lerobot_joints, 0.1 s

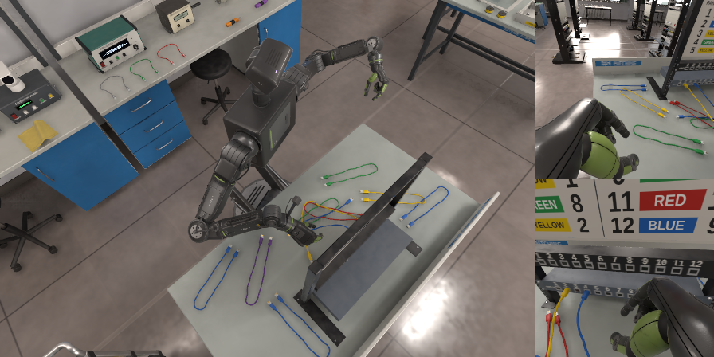R joints -11 54 8 138 44 -64 75, 404 -246 184, 25 58 -78, 92 -40 -1, 14, tips 15 26 124, 15 67 125, 7 43 74, -10 40 66, -21 39 60. L joints -20 63 51 103 111 -90 7, 332 420 287, -11 -63 -77, -99 17 1, 14, tips 15 -27 125, 15 -67 126, 6 -44 74, -10 -40 66, -22 -39 59. Torso joints 450. Base. Camera 508 -659 1322, -30 40 -87, 85 52 -6
{"right_j1.pos": -10.8, "right_j2.pos": 54.4, "right_j3.pos": 7.8, "right_j4.pos": 138.3, "right_j5.pos": 44.3, "right_j6.pos": -63.7, "right_j7.pos": 74.8, "right_grip.pos": 15, "right_thumb_x.pos": 15.2, "right_thumb_y.pos": 26.2, "right_thumb_z.pos": 124.2, "right_index_x.pos": 15.3, "right_index_y.pos": 67.5, "right_index_z.pos": 125.3, "right_middle_x.pos": 6.6, "right_middle_y.pos": 43.4, "right_middle_z.pos": 74.0, "right_ring_x.pos": -9.7, "right_ring_y.pos": 40.4, "right_ring_z.pos": 65.9, "right_little_x.pos": -21.3, "right_little_y.pos": 39.5, "right_little_z.pos": 59.5, "left_j1.pos": -19.9, "left_j2.pos": 63.0, "left_j3.pos": 51.2, "left_j4.pos": 102.7, "left_j5.pos": 111.0, "left_j6.pos": -89.6, "left_j7.pos": 6.7, "left_grip.pos": 14, "left_thumb_x.pos": 14.7, "left_thumb_y.pos": -26.7, "left_thumb_z.pos": 124.8, "left_index_x.pos": 15.5, "left_index_y.pos": -67.3, "left_index_z.pos": 125.7, "left_middle_x.pos": 6.2, "left_middle_y.pos": -43.7, "left_middle_z.pos": 74.2, "left_ring_x.pos": -10.3, "left_ring_y.pos": -40.1, "left_ring_z.pos": 65.8, "left_little_x.pos": -21.7, "left_little_y.pos": -38.7, "left_little_z.pos": 59.5, "t1.pos": 450.2, "forward.pos": 0.0, "left.pos": 0.0, "turn_left.pos": 0.0}

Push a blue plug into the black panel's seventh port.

{"right_j1.pos": 0.3, "right_j2.pos": 42.4, "right_j3.pos": -11.0, "right_j4.pos": 139.4, "right_j5.pos": 20.6, "right_j6.pos": -75.0, "right_j7.pos": 85.7, "right_grip.pos": 15, "right_thumb_x.pos": 15.3, "right_thumb_y.pos": 26.0, "right_thumb_z.pos": 124.3, "right_index_x.pos": 15.2, "right_index_y.pos": 67.6, "right_index_z.pos": 125.3, "right_middle_x.pos": 6.6, "right_middle_y.pos": 43.4, "right_middle_z.pos": 74.0, "right_ring_x.pos": -9.9, "right_ring_y.pos": 39.8, "right_ring_z.pos": 65.5, "right_little_x.pos": -20.7, "right_little_y.pos": 39.4, "right_little_z.pos": 58.7, "left_j1.pos": -19.9, "left_j2.pos": 62.8, "left_j3.pos": 51.2, "left_j4.pos": 102.7, "left_j5.pos": 111.0, "left_j6.pos": -89.6, "left_j7.pos": 6.5, "left_grip.pos": 14, "left_thumb_x.pos": 14.8, "left_thumb_y.pos": -26.7, "left_thumb_z.pos": 124.8, "left_index_x.pos": 15.4, "left_index_y.pos": -67.6, "left_index_z.pos": 125.7, "left_middle_x.pos": 6.1, "left_middle_y.pos": -44.1, "left_middle_z.pos": 73.6, "left_ring_x.pos": -10.3, "left_ring_y.pos": -40.0, "left_ring_z.pos": 65.8, "left_little_x.pos": -21.4, "left_little_y.pos": -38.7, "left_little_z.pos": 59.5, "t1.pos": 451.4, "forward.pos": -0.1, "left.pos": -0.1, "turn_left.pos": 0.0}
